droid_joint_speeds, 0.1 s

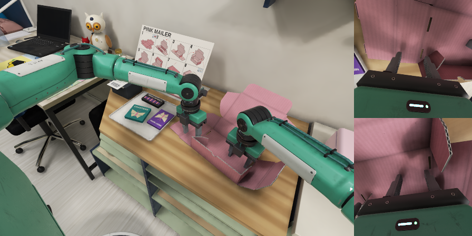R joints 82 29 -98 90 79 -77 70, 629 -119 15, 8 -1 -100, -11 -99 0, 55. L joints 80 29 -93 92 86 -76 57, 600 74 33, -2 -14 -99, -12 -98 14, 56. Torso joints 532. Base. Camera 201 -178 575, 55 46 -70, 65 -76 1

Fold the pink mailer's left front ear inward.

[0.00, 0.00, 0.00, 0.00, 0.00, 0.00, 0.00, 0.49, -0.03, -0.08, 0.02, 0.15, -0.08, -0.03, 0.24, 0.49, -0.002, 0.000, 0.000, 0.00]
